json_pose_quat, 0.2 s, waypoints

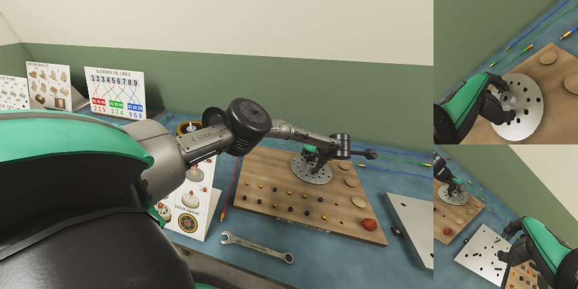R 602 -301 307, 1 0 -100, 87 50 1, 31, tips 15 23 124, 24 70 125, 6 70 125, -10 40 66, -21 39 60. L 657 80 46, 0 1 -100, -87 -50 0, 49, tips 15 -15 124, 24 -79 125, 6 -79 125, -10 -40 66, -21 -39 60. Base. Head 43 40. Camera 72 58 558, 54 52 -66, 69 -73 -2
{"right": {"position": [0.602, -0.301, 0.307], "rotation": [0.005, 0.502, 0.865, 0.003], "gripper": 0.031, "thumb": [0.015, 0.023, 0.124], "index": [0.024, 0.070, 0.125], "middle": [0.006, 0.070, 0.125], "ring": [-0.010, 0.040, 0.066], "little": [-0.021, 0.039, 0.060]}, "left": {"position": [0.657, 0.080, 0.046], "rotation": [0.003, -0.866, 0.500, 0.004], "gripper": 0.049, "thumb": [0.015, -0.015, 0.124], "index": [0.024, -0.079, 0.125], "middle": [0.006, -0.079, 0.125], "ring": [-0.010, -0.040, 0.066], "little": [-0.021, -0.039, 0.060]}, "base": [0.000, 0.000, 0.000], "head": [0.758, 0.705]}

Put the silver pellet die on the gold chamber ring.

{"right": {"position": [0.602, -0.302, 0.307], "rotation": [0.002, 0.503, 0.864, 0.006], "gripper": 0.032, "ring": [-0.010, 0.041, 0.065]}, "left": {"position": [0.657, 0.081, 0.047], "rotation": [-0.001, -0.868, 0.496, -0.001], "gripper": 0.039, "thumb": [0.015, -0.021, 0.124], "index": [0.024, -0.074, 0.125], "middle": [0.006, -0.075, 0.125], "little": [-0.021, -0.039, 0.059]}, "head": [0.743, 0.705]}
